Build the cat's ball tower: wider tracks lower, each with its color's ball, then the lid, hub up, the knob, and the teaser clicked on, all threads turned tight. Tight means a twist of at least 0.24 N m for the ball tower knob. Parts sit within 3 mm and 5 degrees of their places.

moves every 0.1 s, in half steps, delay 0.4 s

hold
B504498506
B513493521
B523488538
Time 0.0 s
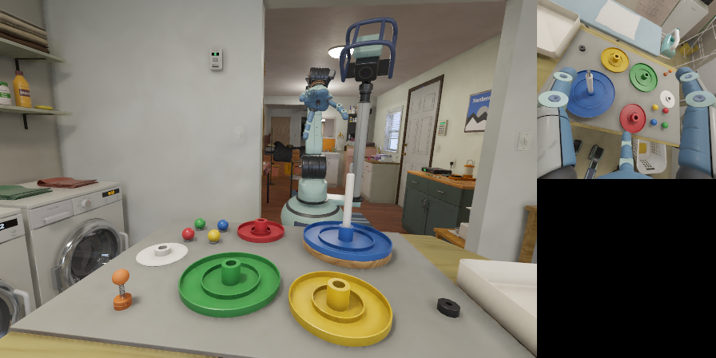C510 R535485437487564425403506522142t500418647i571541647m429541647e555446570

B529485547
B528485545
B520489532
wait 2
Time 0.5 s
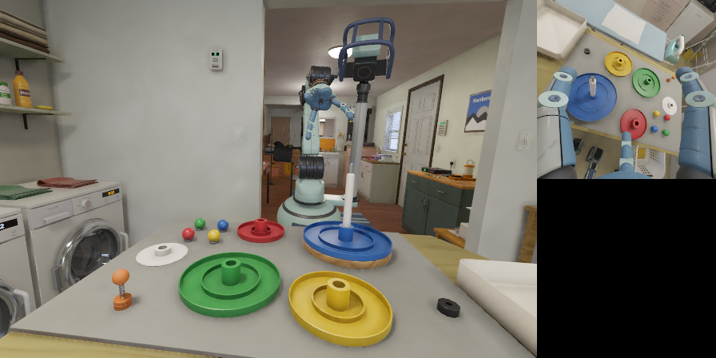C510 R537485431493564424401506515142t500418647i571541647m429541647e549446566

hold
hold
hold
hold
hold
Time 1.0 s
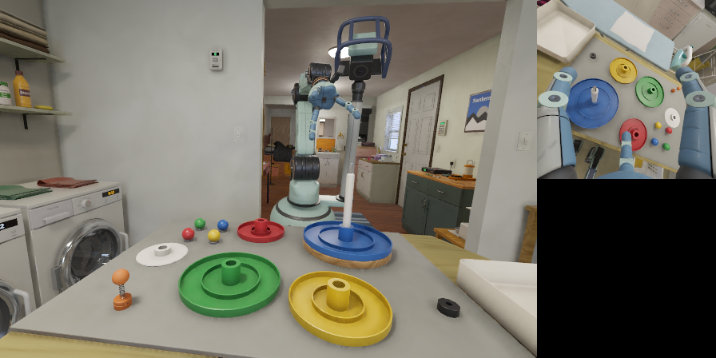C510 R540485424499564423400506507142t500418647i571541647m429541647e539446558

R494506501501500502500t500507500i494497500m506497500
R485514500t500512500i490494500m510494500
R475524502504498505500t500511500i490494500m510494500
R462534503506496508500t500509499i491495499m509495499
R451544504507496510500t500506500i491495500m509495500
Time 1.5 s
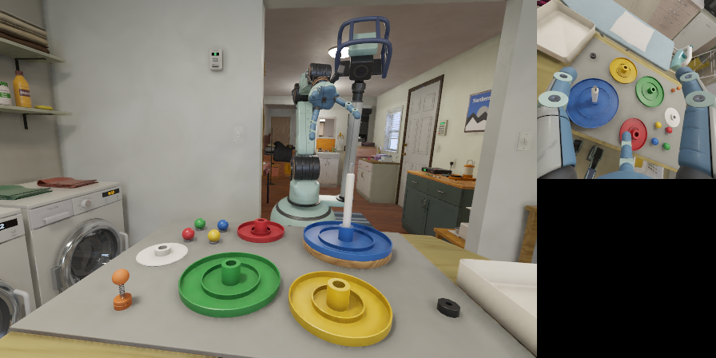C510 R540485424499564424400506507142t500418647i571541647m429541647e539446559

R445550504507496510500t500505500i490495500m510495500
R443554505507496510500t500505500i490494500m510494500
R444552507507494510500t500507500i490494500m510494500
R442552508507494510500t500508500i490494500m510494500
R444552507507496510500t500508500i490494500m510494500
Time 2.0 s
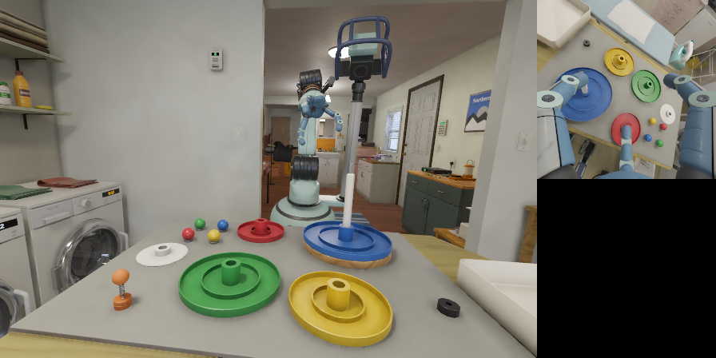C510 R530494425496567426400500504113t500434647i555532647m445532647e546445557

R443552509507494512500t500508500i496498500m504498500
R444552511507494510500t500508500i496498500m504497500
R446552511506494508500t500509500
R446552511507494510500t500499500
R446554512507494510500t500508499i486492497m514492497
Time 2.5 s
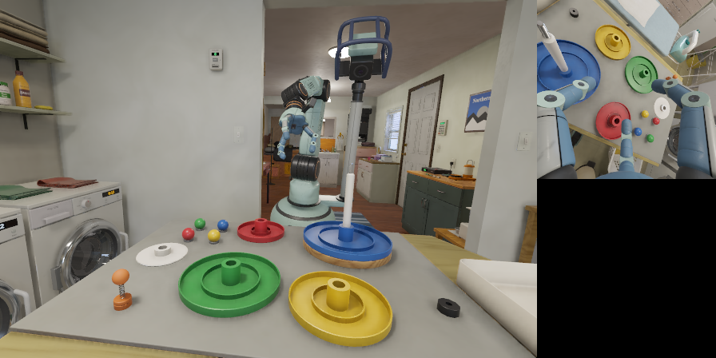C510 R515509427494571430400491499083t500445647i540523647m460523647e555444547

R446552512506492508500t500505500i499499500m501500500
R445552515506492508500t500513498i487492497m513493497
R445552515506492508500t500501500i506503501m494504501
R445554515505492507500
R446554517505492507500
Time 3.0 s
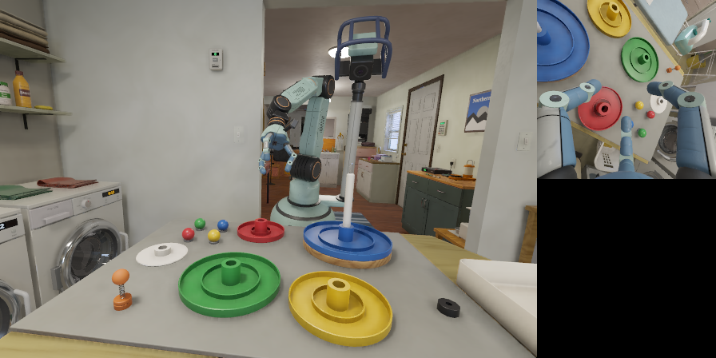C510 R500523430492575434402483492064t500454646i532519646m468518646e556442534

R447554519505492507500
R447554519505492507500
R447552519503492507500
R445552519503492507500
R448552520503492507500
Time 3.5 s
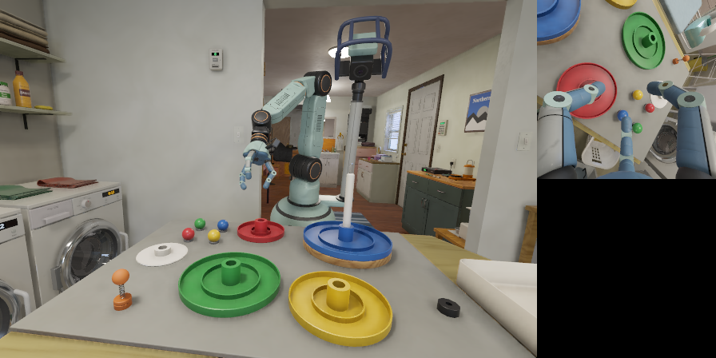C510 R485537434493577437404477483068t500458646i536521647m464521647e548442520

R450552522503492507500
R454548520502492506500
R461540517502494506500
R471528513502496504500
R483516507
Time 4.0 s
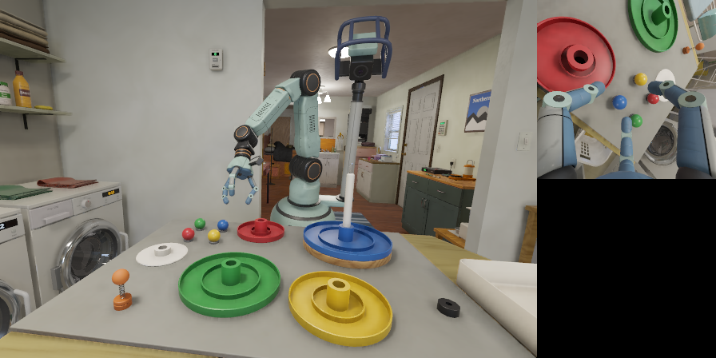C510 R470552440493578438407472474069t500457646i537521647m463522647e533444508

R493508503501498502500
hold
hold
hold
hold
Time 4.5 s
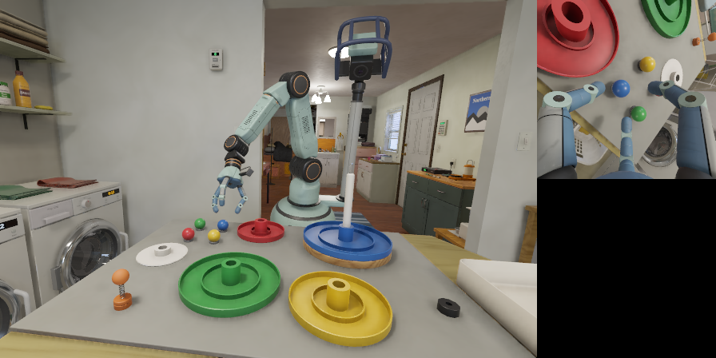C510 R462560443494579439410470470069t500457646i537521647m463522647e521447503

R500508496t500505500i496498500m504497500
R498518490
R498530486i496498500m504497500
R497536484500502500500t500505500i496498500m505498500
R497538484i496497500m505498500
R498536486t500505500i496497500m505498500
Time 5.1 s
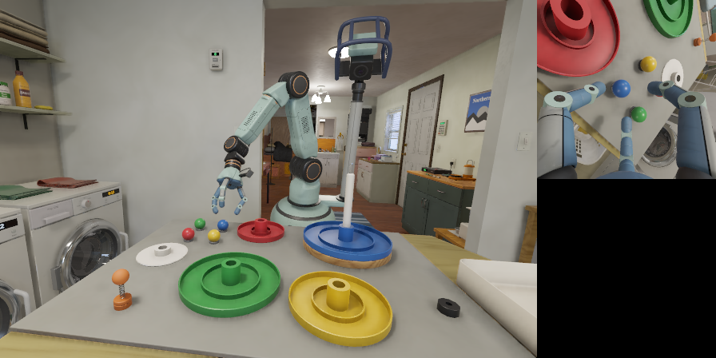C510 R462561443494579439410469469066t500460646i536520647m464520647e521447502

R500528489t500504500i496497500m504497500
R501518493t500504500i495498500m504497500
R500508496t500504500i495498500m504497500
Rt500504500i495498500m504498500
Rt500504500i496497500m505498500
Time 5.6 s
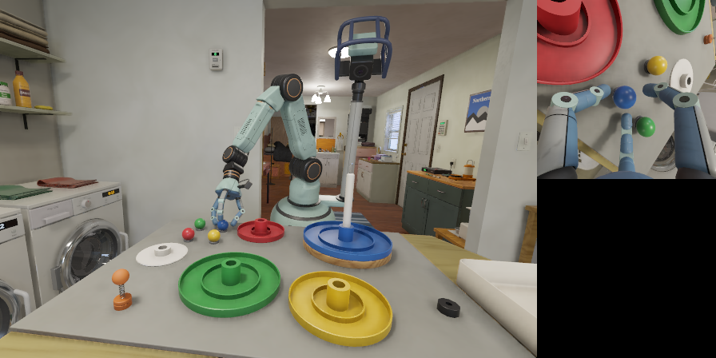C510 R461571438493579439410469470052t500467646i530517647m471517647e514451497

Rt500504500i496497500m504498500
Rt500504500i496497500m504497500
Rt500504500i495498500m504497500
Rt500501500i498499499m502498499
Rt500504498i494496497m507496497
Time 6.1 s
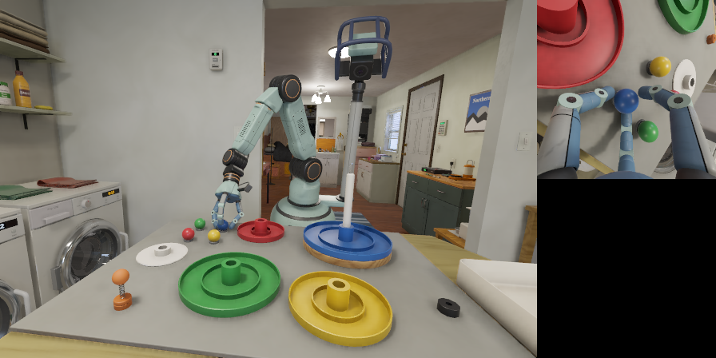C510 R461572438493579439410469470038t500473646i523513647m477513647e512452495

R500502500t500507497i490494495m511494495
Rt500509497i489494495m512494495
Rt500508497m511494495
hold
R500498500
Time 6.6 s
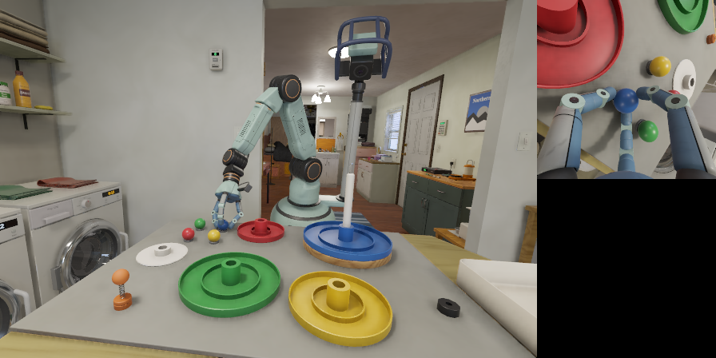C510 R461572438493579439410469470033t500475646i521512646m479512647e512452496

R500484500
R504468498500498500500
R517450488503490503500
R531440476505480507500
R546448465506472508500
R555466461507470510500
R554476459507468510500
